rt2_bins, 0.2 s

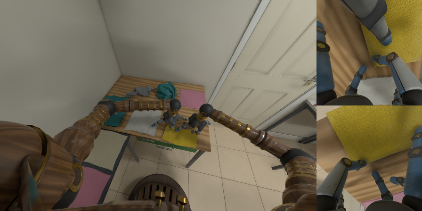R 593 -188 805, 12 5 -99, 91 38 13, 30, tips 0 -25 179, 145 0 158, 0 25 179, -146 0 157. L 598 7 805, 12 6 -99, -91 -38 -13, 30, tips 0 24 179, 146 0 158, 0 -25 179, -146 0 158. Base. Head 11 49. Camera 112 13 1593, 64 12 -76, 18 -98 0

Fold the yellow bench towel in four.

0 138 127 128 128 128 127 213 128 128 128 128 128 128 128 128 128 128 128 128 143 126 128 128 128 127 214 128 128 128 128 128 128 128 128 128 128 128 128 128 128 128 128 128
